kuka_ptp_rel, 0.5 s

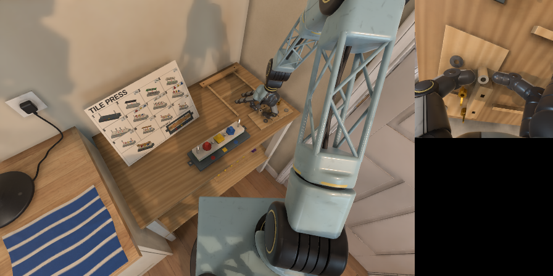R joints 9 42 4 112 0 25 -59, 672 -50 824, 3 4 -100, 61 79 6, 28, tips 0 -27 158, 30 125 157, 0 24 160, -30 125 157. Torso joints 510. Base. Head 1 59. Camera 8 205 1647, 52 1 -85, 2 -100 0

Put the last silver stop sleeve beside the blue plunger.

GRIP(13.2)
SET_thumb({thumb_x 0.0, thumb_y 6.6, thumb_z -0.6})
SET_middle({middle_x 0.0, middle_y -9.2, middle_z 0.1})
